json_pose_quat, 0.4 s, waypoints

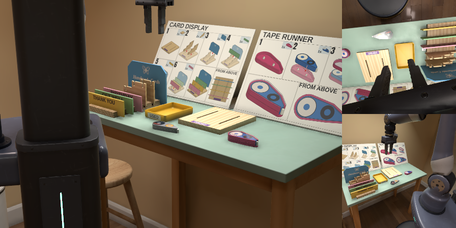R 360 -297 299, 0 0 -100, 69 72 0, 36. Base. Camera -1267 -36 514, 94 -18 -28, -19 -98 -1
{"arm": {"position": [0.360, -0.297, 0.299], "rotation": [0.001, -0.372, -0.928, -0.001], "gripper": 0.036}, "base": [0.000, 0.000, 0.000]}

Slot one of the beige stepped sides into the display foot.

{"arm": {"position": [0.424, -0.286, 0.282], "rotation": [-0.003, -0.594, -0.804, -0.004], "gripper": 0.023}}
